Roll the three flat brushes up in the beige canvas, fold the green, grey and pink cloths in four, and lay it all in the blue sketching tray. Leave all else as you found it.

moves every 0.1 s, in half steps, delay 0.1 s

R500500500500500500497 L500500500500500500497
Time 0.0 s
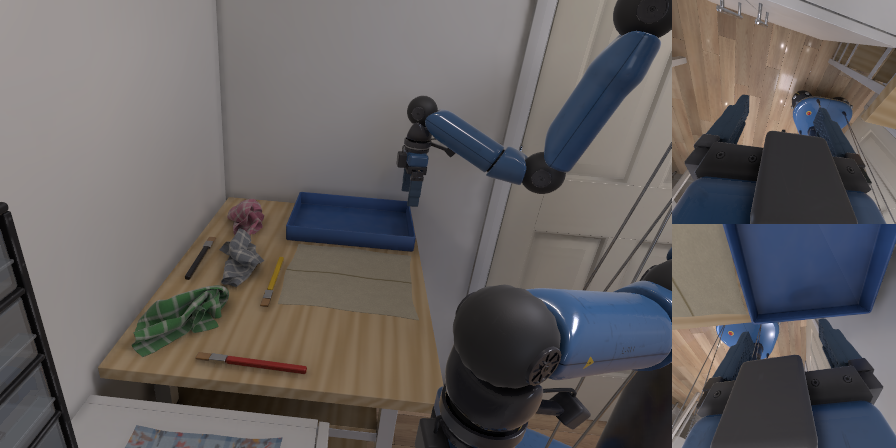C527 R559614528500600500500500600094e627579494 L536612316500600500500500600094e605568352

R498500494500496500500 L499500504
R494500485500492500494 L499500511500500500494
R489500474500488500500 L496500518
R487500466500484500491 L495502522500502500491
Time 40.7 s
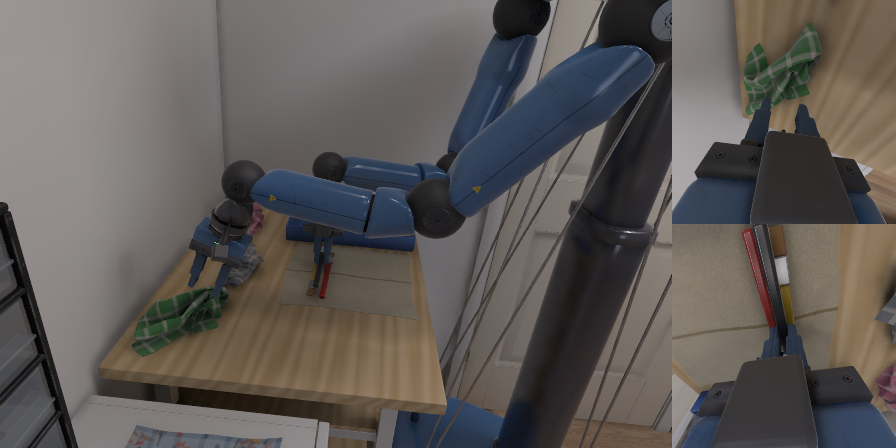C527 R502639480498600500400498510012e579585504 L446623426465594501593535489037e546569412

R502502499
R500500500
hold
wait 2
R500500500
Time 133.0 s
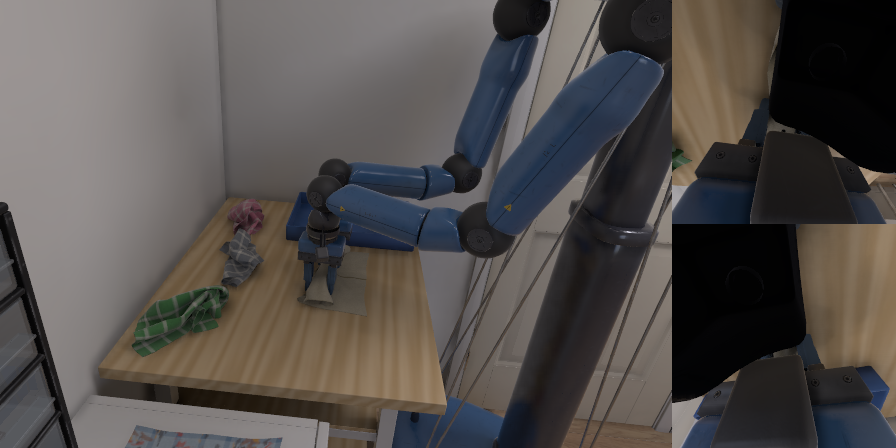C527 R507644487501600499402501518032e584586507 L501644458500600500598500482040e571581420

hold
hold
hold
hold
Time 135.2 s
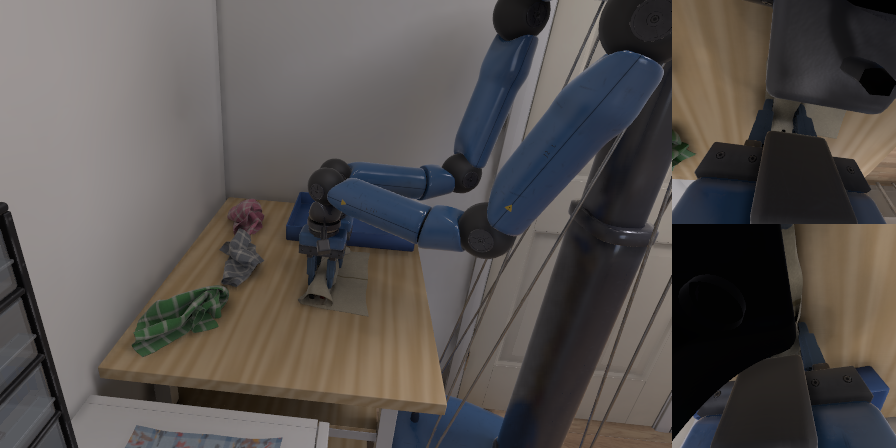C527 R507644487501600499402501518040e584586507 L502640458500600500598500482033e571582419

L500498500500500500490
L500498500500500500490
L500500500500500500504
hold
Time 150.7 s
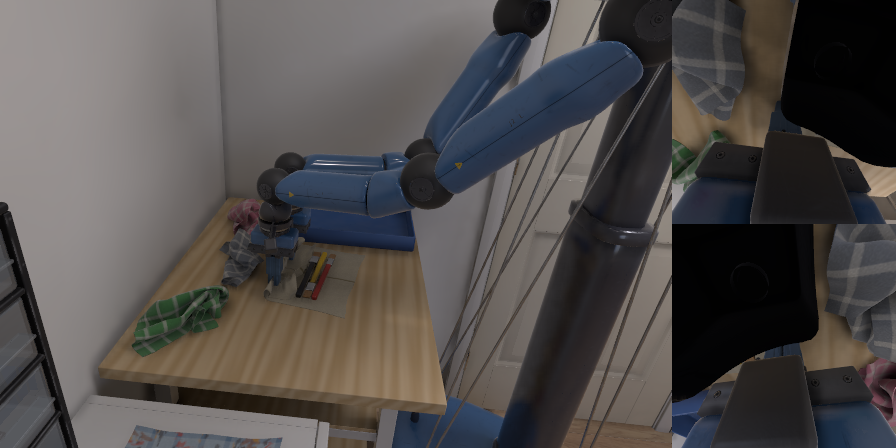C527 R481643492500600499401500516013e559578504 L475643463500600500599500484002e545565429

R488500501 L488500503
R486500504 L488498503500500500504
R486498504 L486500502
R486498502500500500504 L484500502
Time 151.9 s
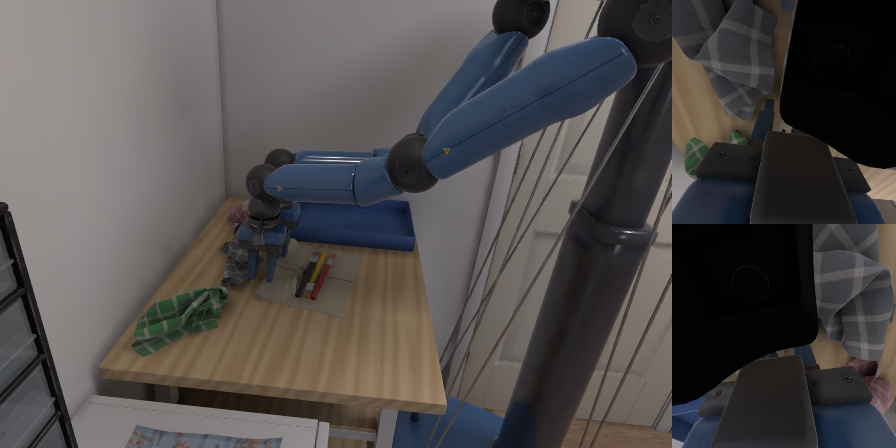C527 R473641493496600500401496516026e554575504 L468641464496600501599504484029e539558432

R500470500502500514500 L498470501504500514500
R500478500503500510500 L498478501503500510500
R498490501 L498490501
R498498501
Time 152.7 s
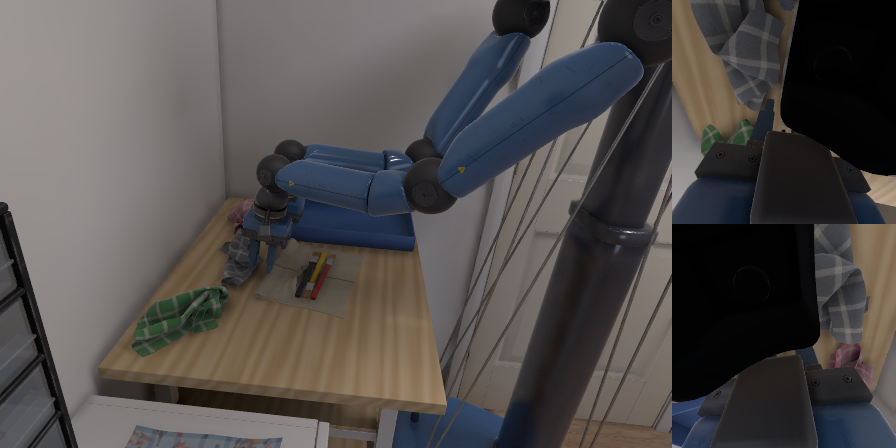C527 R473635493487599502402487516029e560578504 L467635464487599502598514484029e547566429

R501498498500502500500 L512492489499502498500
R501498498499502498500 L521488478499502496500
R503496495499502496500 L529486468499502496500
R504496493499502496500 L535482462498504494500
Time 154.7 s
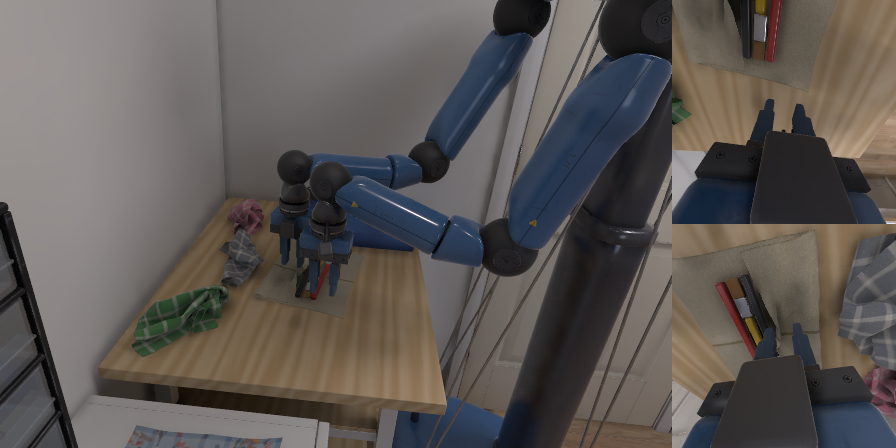C527 R485636472500600500403500525023e561578498 L503629436500600500598500478029e578585411

R503510497 L514508498
R503510497 L512506499
R501508498 L508504500
R499506498 L504504499
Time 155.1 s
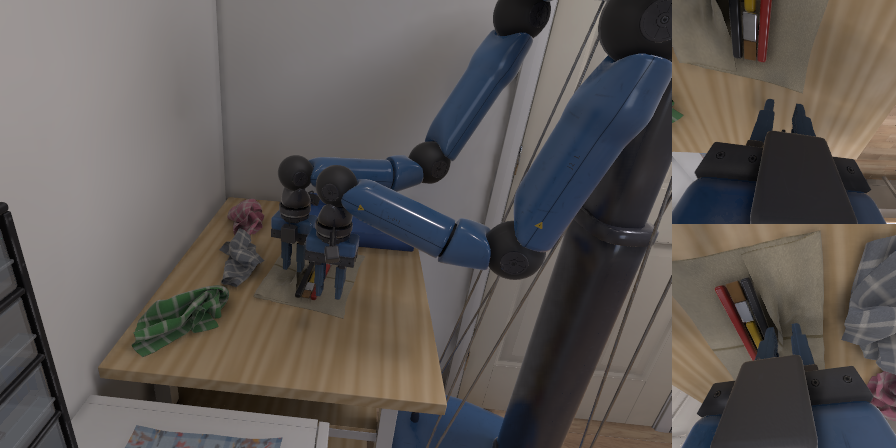C527 R485639471500600500403500525023e561578497 L506631436500600500598500478029e580585410

hold
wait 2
R502500499
R502504499
R500508500
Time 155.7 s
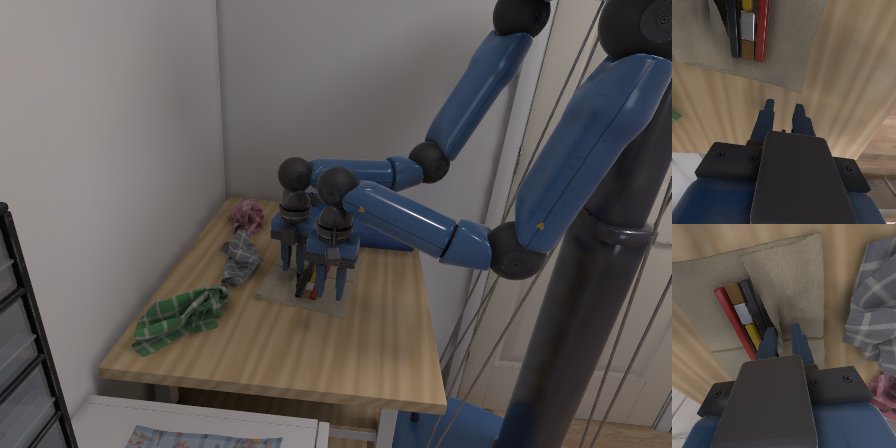C527 R485639471500600500403500525023e561578497 L506631436500600500598500478029e581586410

R500510500
R500510500
R500510500
R502510499
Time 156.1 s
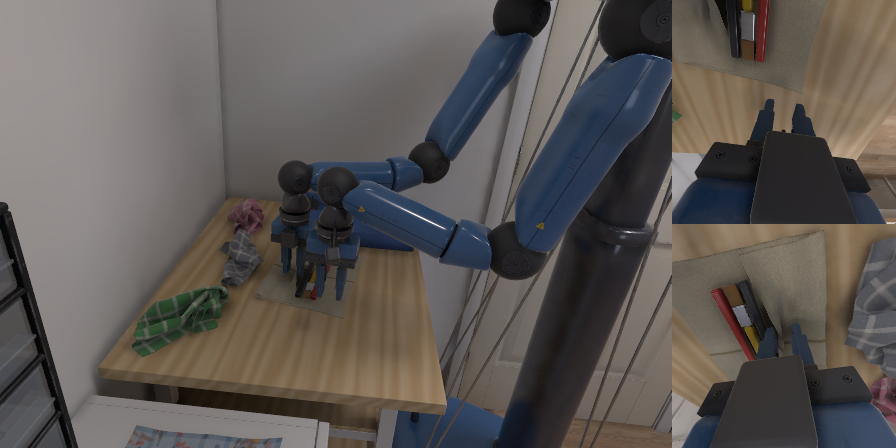C527 R485642471500600500403500525023e561578497 L506631436500600500598500478029e581586410

R502508499
R500506500
R500504500
hold
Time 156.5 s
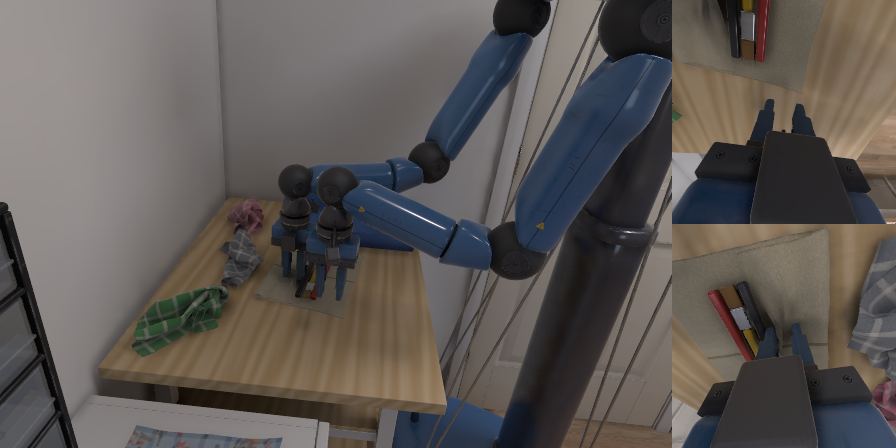C527 R486644471500600500403500525023e561578497 L506631436500600500598500478029e581586410

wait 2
R502500499500500500496
R502500499500500500490
R504498499500500500490
R504498499
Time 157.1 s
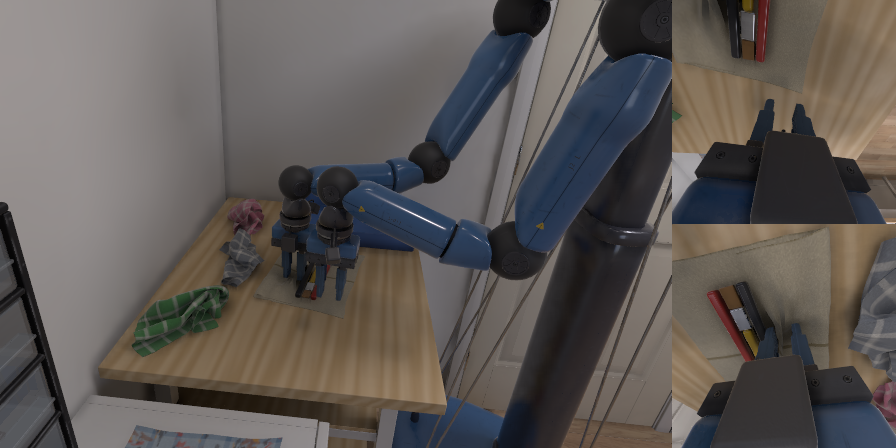C527 R486644471500600500403500525019e561578497 L506631436500600500598500478029e581586410

R504500499500500500497
R506500498500500500495
hold
R504498499
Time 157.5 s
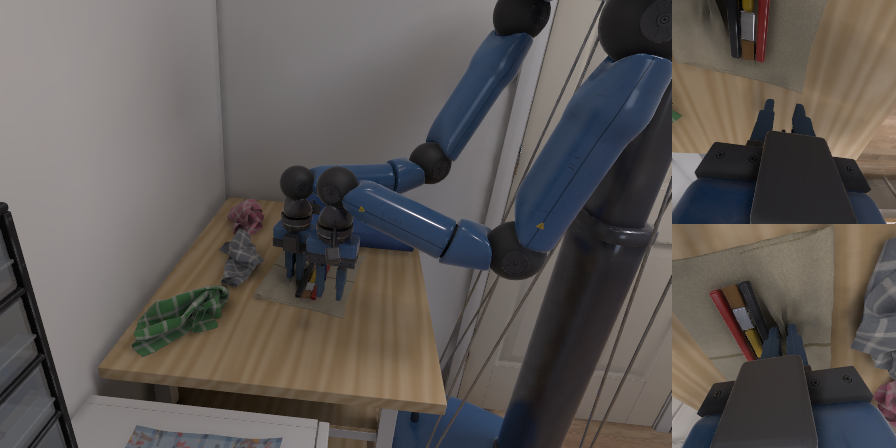C527 R487644471500600500403500525013e562578497 L506631436500600500598500478029e581586410

R504498499500500500497
R504500499
R502500499500500500505
hold
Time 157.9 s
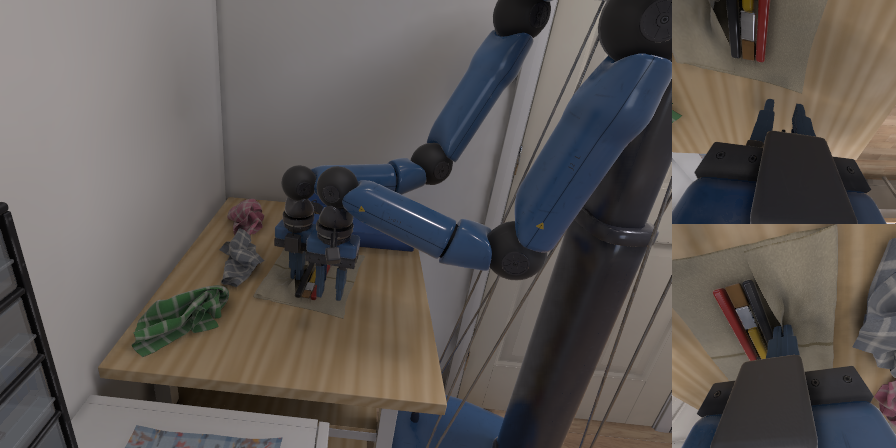C527 R488644471500600500403500525002e562579497 L506631436500600500598500478029e581586410

R502500499
hold
R502500499500500500495
hold
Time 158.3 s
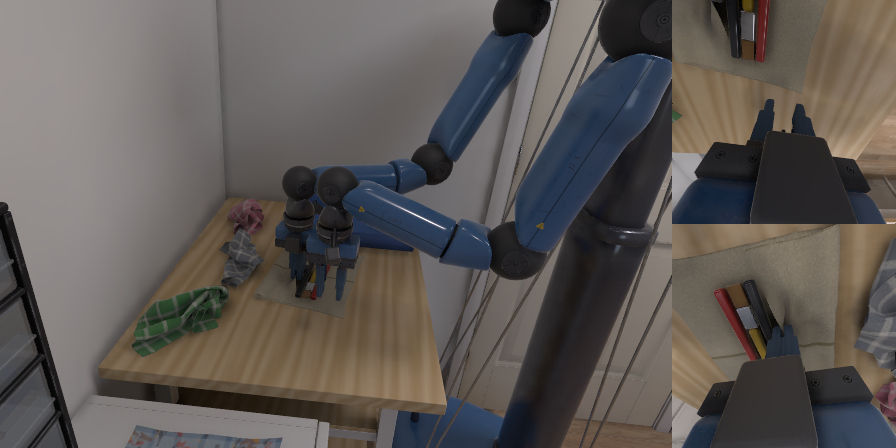C527 R488644471500600500403500525004e563579497 L506631436500600500598500478029e581586410

R500498500
hold
hold
hold
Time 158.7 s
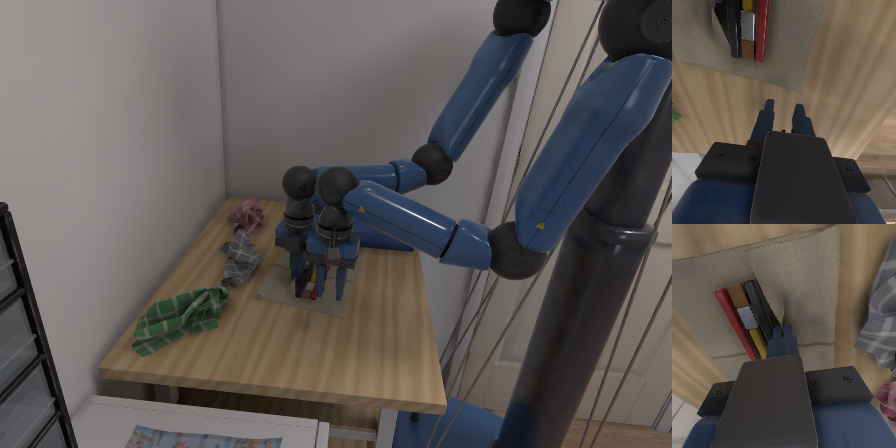C527 R488644471500600500403500525002e563579497 L506631436500600500598500478029e581586410

R500500500
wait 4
R500496500501500502500
R500490500501498504500
R500486500501498504500
R499484502502498506500 L499498498
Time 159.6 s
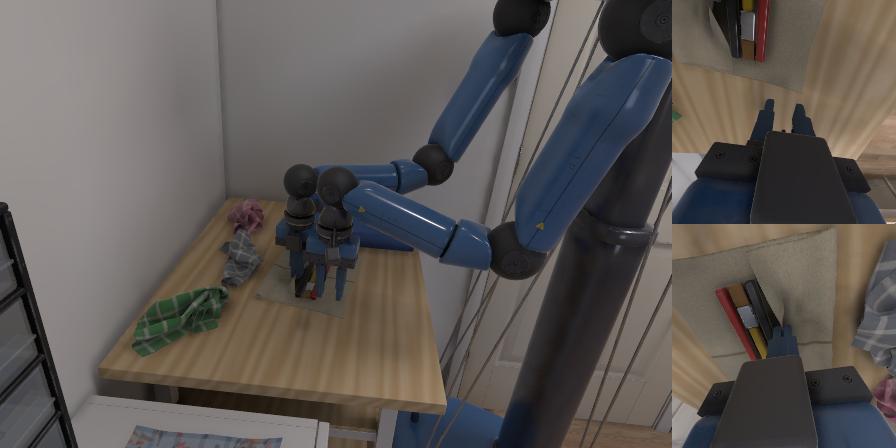C527 R488642471499600500403499524002e563579498 L506631436500600500598500478029e581586410

R499482502502496508500
R498482501502496508500
R500480500503498510500 L499498498
R504480499503498512500 L499496498
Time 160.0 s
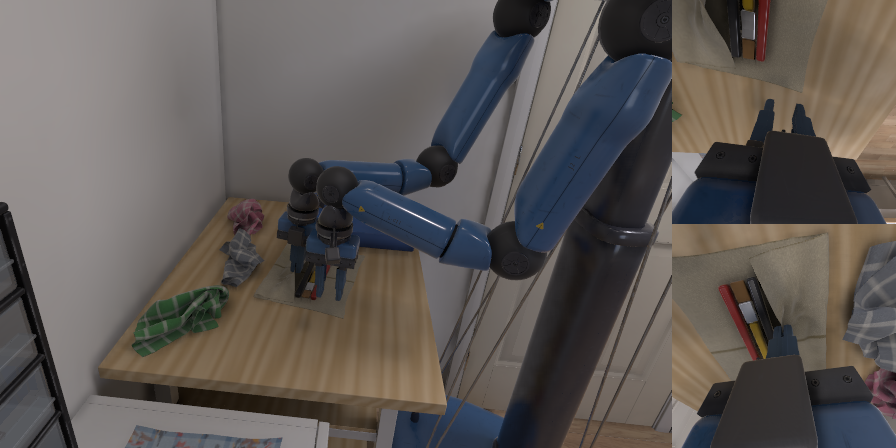C527 R487638471493600501403493522002e566580498 L506631436500600500598500478029e581586410

R510478497504500514500
R514478496504500515500 L499498498
R516482498504500515500 L499498498
R515488496502500516500 L499496498
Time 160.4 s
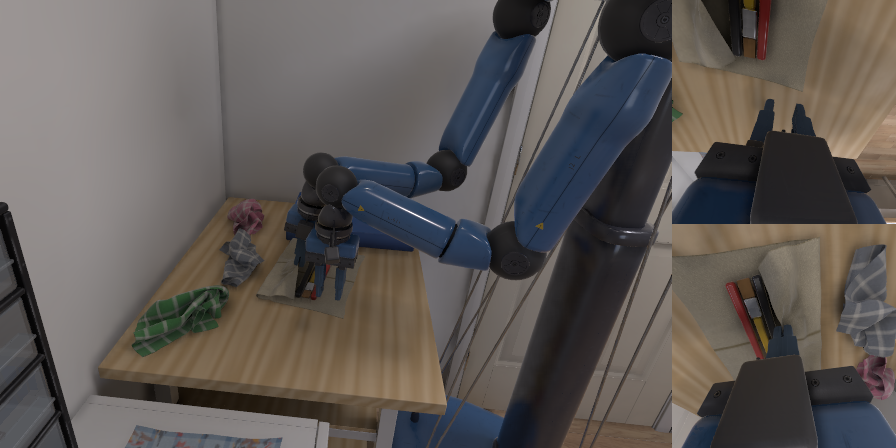C527 R489634470482598504404482521002e572583499 L506630435500600500598500478029e581586410

R517494495502500516500 L499496498
R517498495504500515500 L499498498
R519500495504500514500 L499498498
R520500497504500514500 L499498496
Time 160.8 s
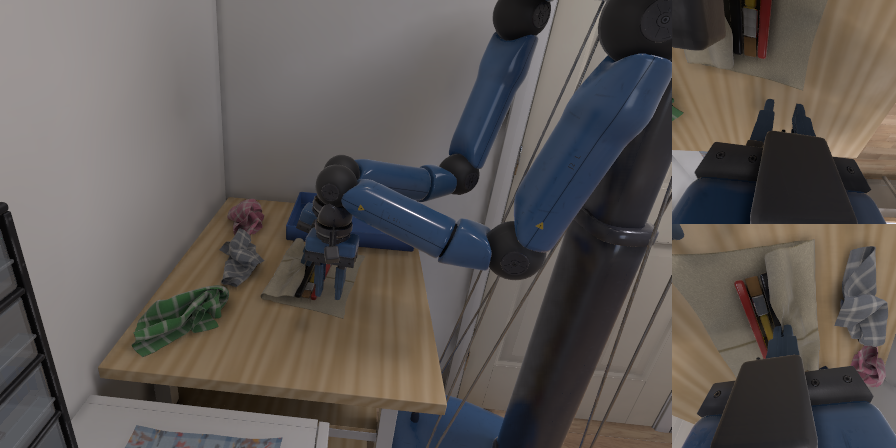C527 R493633469471595506407470521002e580585501 L506630435500600500598500478029e580586410

R522500496504500514500
R521502494504500514500 L499496498
R521502494504500514500 L499496498
R519502495501500512500 L499498498
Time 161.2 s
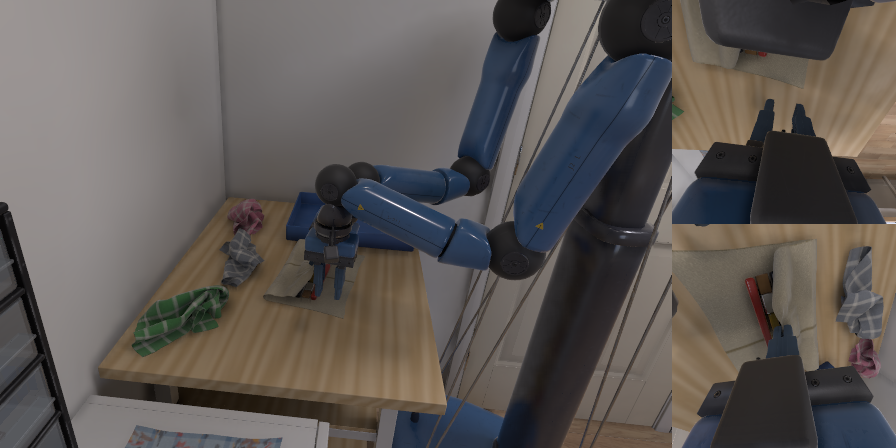C527 R498633468461592509410460520002e588587504 L506629434500600500598500478029e580585410

R517504495501500512500 L499498498
R518508497503500512500
R518512497503500512500 L499498498
R517514495503500510500 L499498498
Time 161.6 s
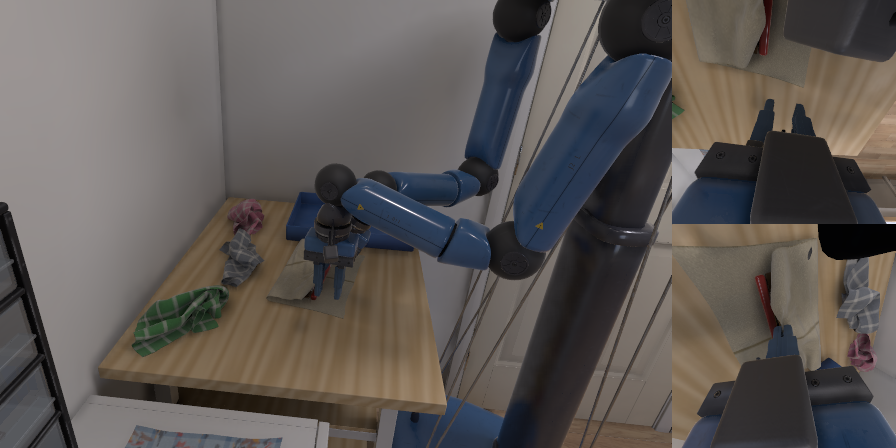C527 R502634468453588510414452519002e594588507 L505629434500600500598500478029e580585410

R517516495503500510500
R515516496503500510500 L500498500
R514516496502500508500
R512514497500500506500
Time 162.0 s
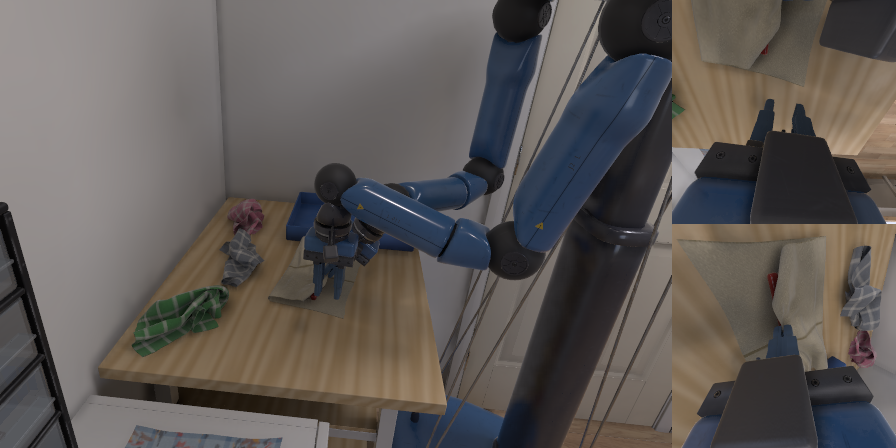C527 R506638467447584512418446518002e599588510 L505629434500600500598500478029e580585410

R508512498500500506500
R506508498 L499498498
hold
L500500500
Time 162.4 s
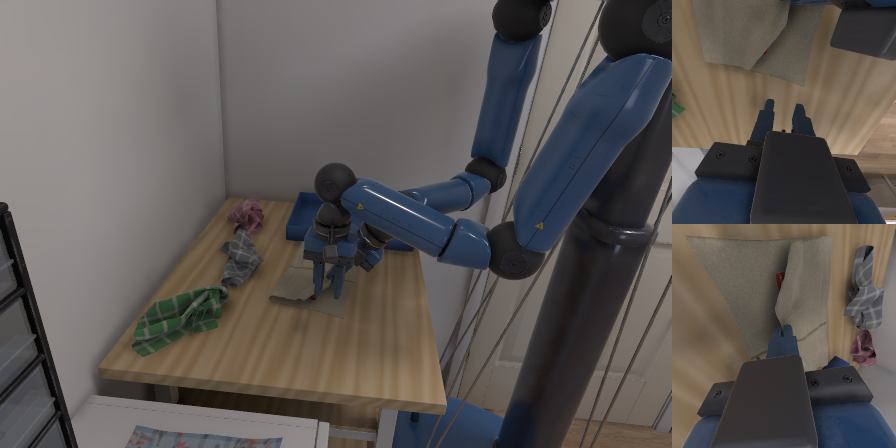C527 R507640466444582512420443518002e601588511 L505629433500600500598500478029e580585410

R501500502
hold
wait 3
R498500499
R494502500
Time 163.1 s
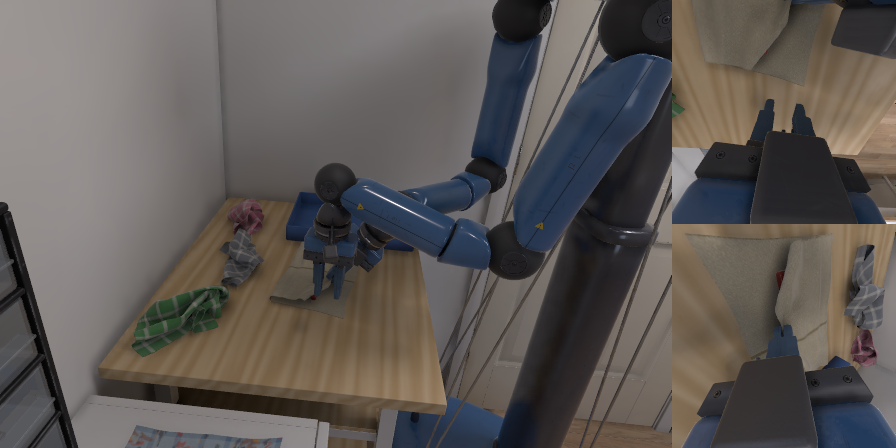C527 R507640467444582512420443518002e601588511 L505629433500600500598500478029e580585410

R492502502
R494500502501500502510
R498500501501500502507
R500500500
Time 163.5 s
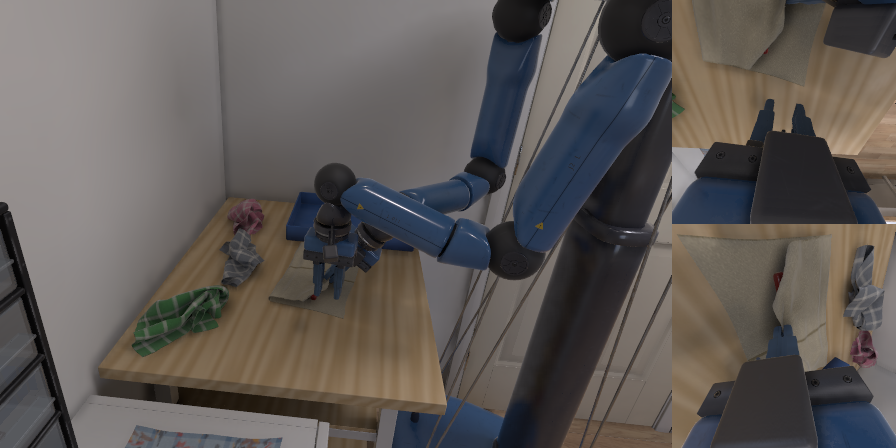C527 R506641467444582512420443518002e600588511 L505629433500600500598500478029e580585410

hold
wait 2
R500500500500500500507
hold
hold
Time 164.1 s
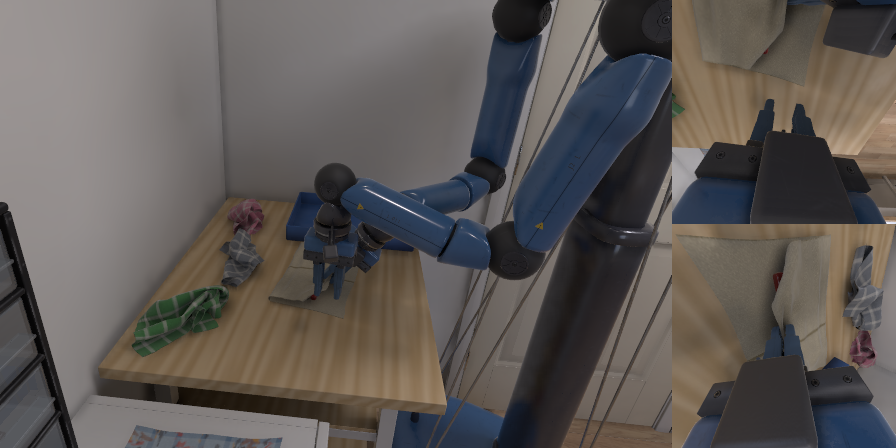C527 R506641467444582512420443518007e600588511 L505629433500600500598500478029e580585410

hold
hold
hold
R504494499499500498500 L500500500500500500503
R510490497499500496504 L500500500501500502505
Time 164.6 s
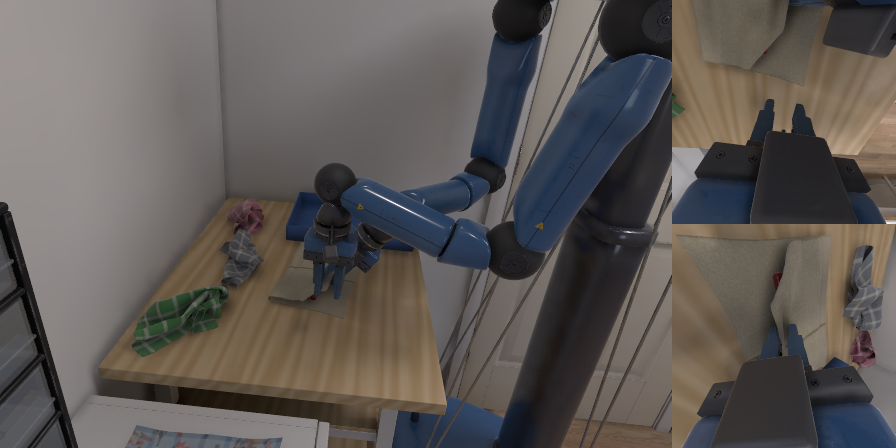C527 R506641467444582512420443518014e600588511 L505629433500600500598500478029e580585410

R512486499 L498498501501500504500
R514484498501500496500 L499498502501500504500
R512484497498500494500 L499500502502500506500
R508486498498500494506 L499500502502500506504
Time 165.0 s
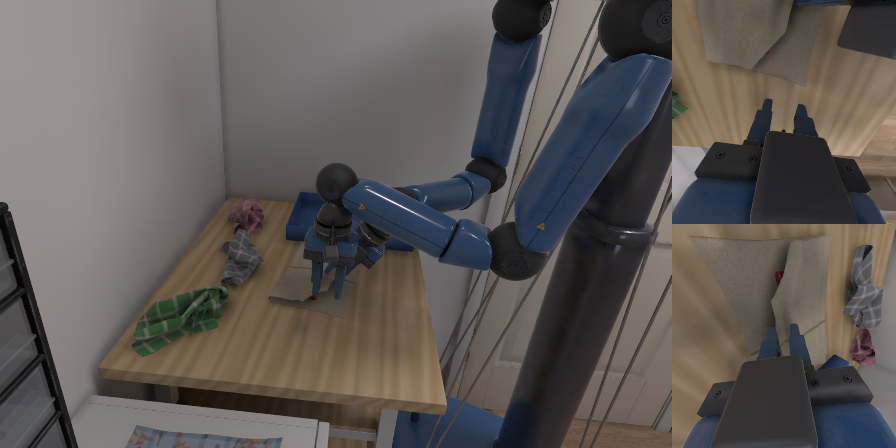C527 R508638466446583512419445518018e601588511 L505629434498600500598502478034e581586409

R501488504498500494500 L495500505502500506500
R496490509498500492505 L492500508502500506500
R493492520497500490500 L488502511502500506500
R491492527497500490505 L484504517502500506503
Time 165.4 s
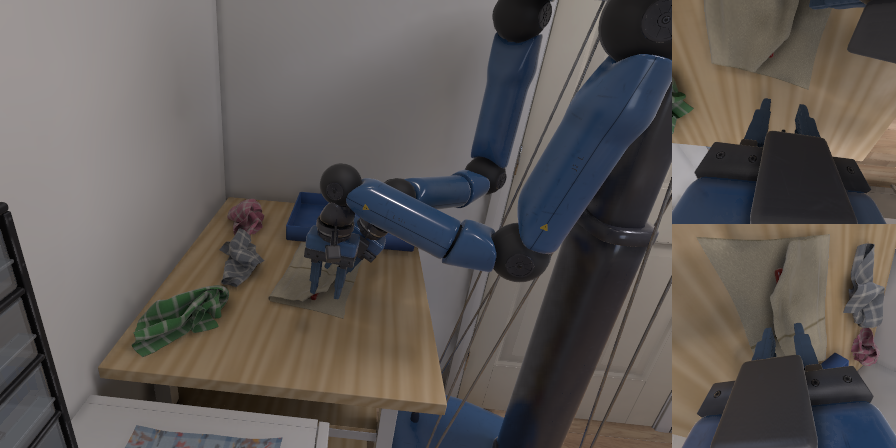C527 R509635467450586511416449519029e600588511 L504629435493600502597507479038e582586409

R490492532499500488500 L481504522500500506500
R489492536499500488505 L480504526500500508500
R487492538497500488500 L480506528502500508500
R489494536497500488505 L483506529502500506504
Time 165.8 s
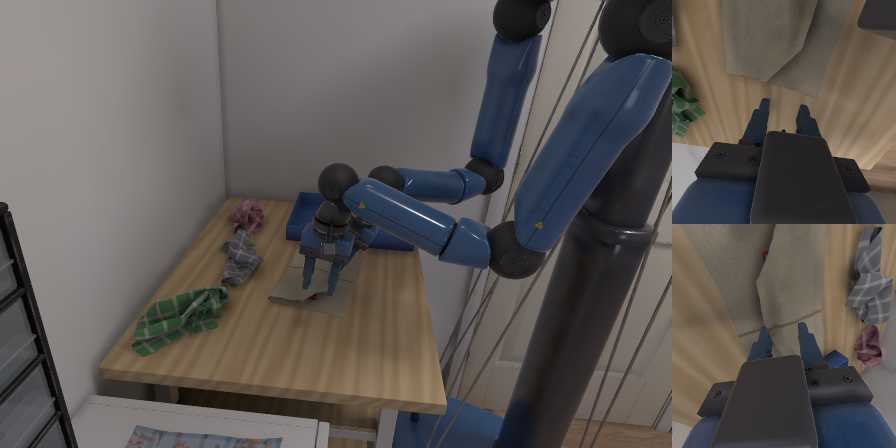C527 R506634474458590509412457520039e599588510 L500630439488599502597512479041e580585411

R494496533497500488500 L487506530502500506500
R497498530497500490500 L492506531502500508500
R501502529499500490500 L499508535502500508500
R505506526499500488500 L507508542502500508500
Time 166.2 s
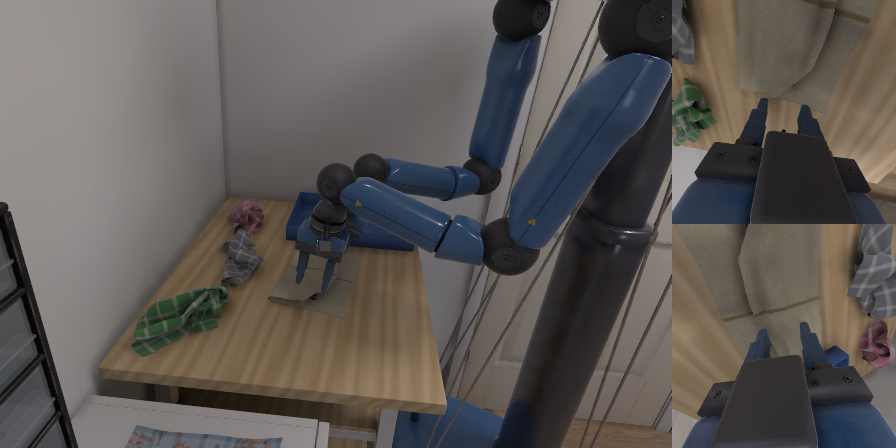C527 R505633481466594507408465520044e597588509 L497631446483599503596517479045e579585412

R506510521497500488500 L510510547502500508500
R504510522497500490500 L513512548502500506500
R503512518498500492500 L513514540502500506500
R503512510498500494500 L508514529
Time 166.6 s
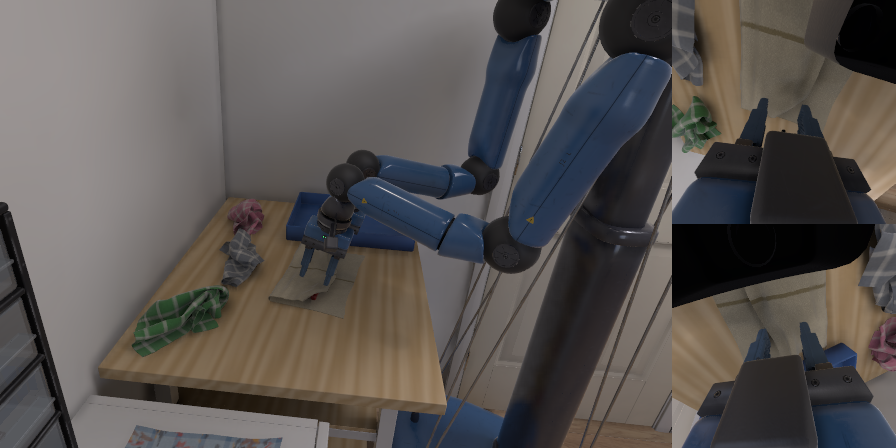C527 R505635487474596505406474521044e596588509 L499634456478598504595522479045e580585414

R501514504 L504516515
R501514502 L501516504
R500516500 L502516499
R502516499 L501516498
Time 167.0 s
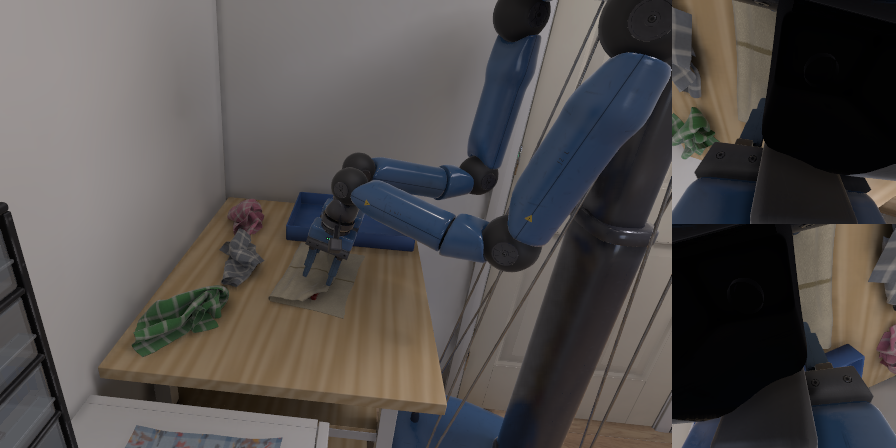C527 R506638488477597504405476521044e595588509 L500637460477597504595524479045e581585415

R502512499 L500514500
R500508500 L500510500
hold
hold
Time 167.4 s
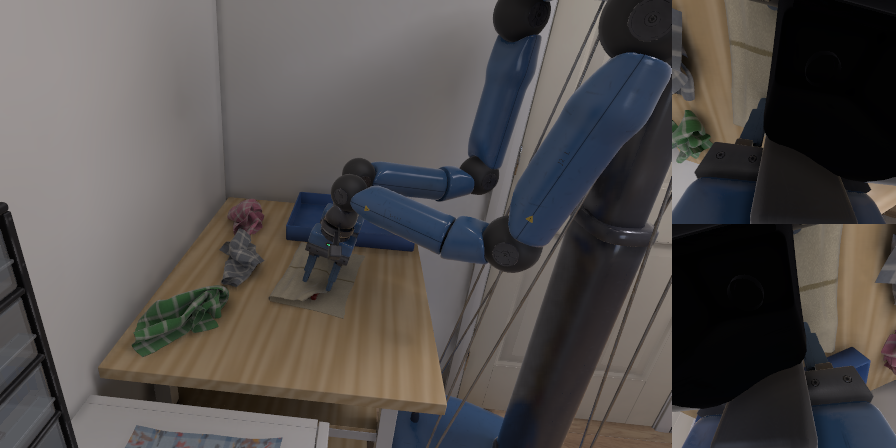C527 R506641488477597504405476521044e596588509 L500640460477597504595524479045e581585415

hold
R500502500 L500502500
R500504500 L500504500
R500506500 L500506500
R500506500 L500506500
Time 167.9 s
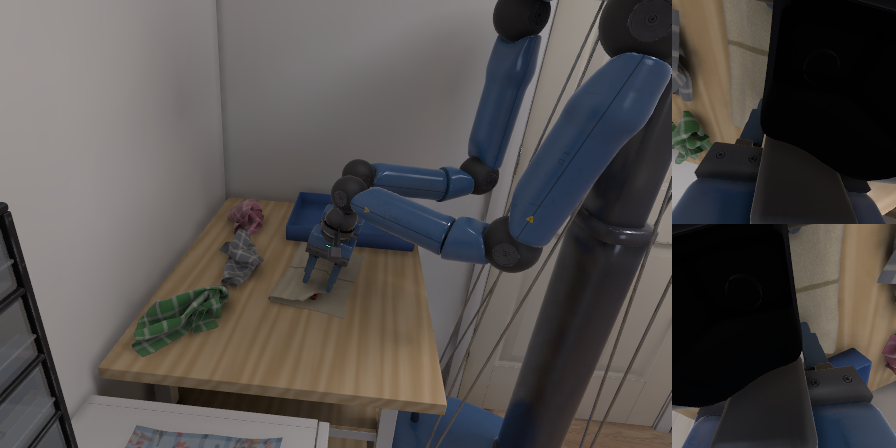C527 R506641488477597504405476521044e596588509 L500641460477597504595524479045e581585415

R500504500 L500504500
R500502500
hold
hold
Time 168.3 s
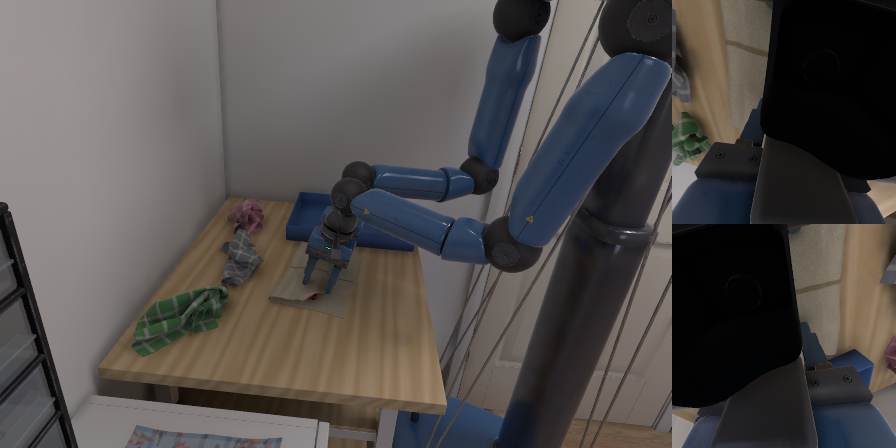C527 R506643488477597504405476521044e596588509 L500642460477597504595524479045e581585415

R498500501 L496500501
R492500502 L492500502
R488498503 L488500503
R486498504 L486500504
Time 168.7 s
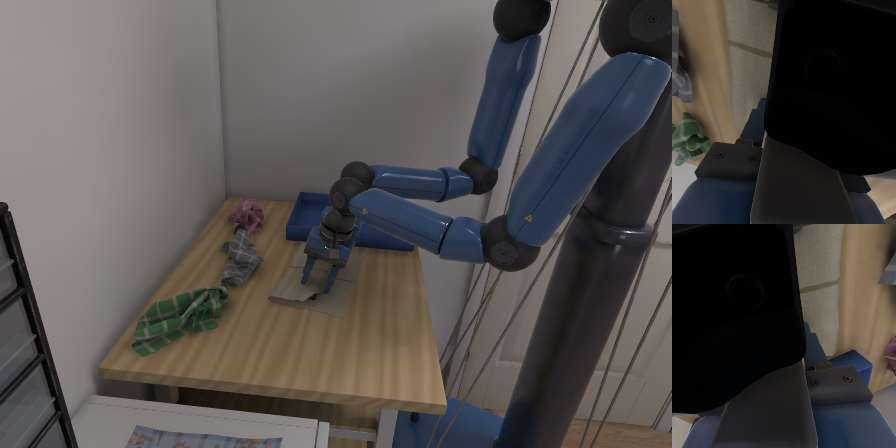C527 R505643488476597504405476521044e595588509 L499642460477597504595524479045e580585415

R485500504 L485498504
R481500505 L480498503
R479500506 L478500504
R478500504 L479500506
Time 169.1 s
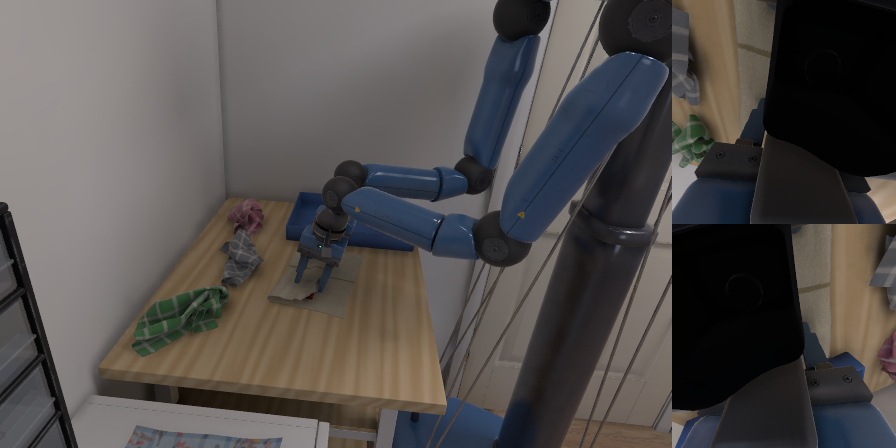C527 R501642489477597504405476521044e592587508 L495642461477597504595524479045e577584417

R478500504 L479498506
R479498506 L481498505
R483500505 L483500505
R483500505 L483500505
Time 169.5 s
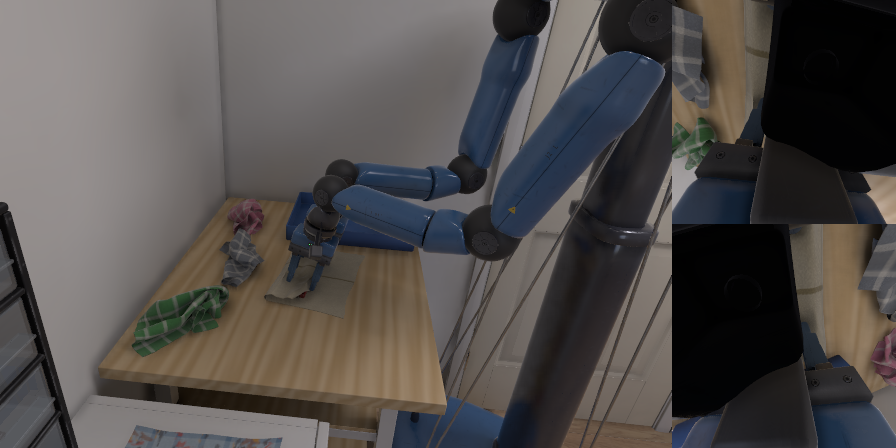C527 R496643490477597504405476521044e588587508 L490642462477597504595524479045e573582419

R485500504 L484500502
R488498501 L486498502
R492498500 L490498503
R494500502 L494500502
